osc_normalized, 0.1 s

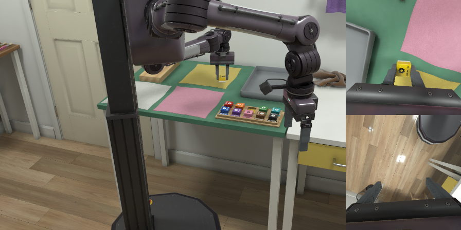R 386 -479 265, 0 0 -100, 0 100 0, 110. L 339 366 68, 0 1 -100, -97 22 0, 32. Base. Camera 32 -1375 862, 3 87 -49, 99 -7 -7

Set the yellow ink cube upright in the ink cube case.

[0.000, 0.000, 0.000, 0.000, 0.000, 0.000, -1.00, 0.040, -0.117, -0.001, 0.000, -0.009, -0.031, 0.49, 0.000, 0.000, 0.000]
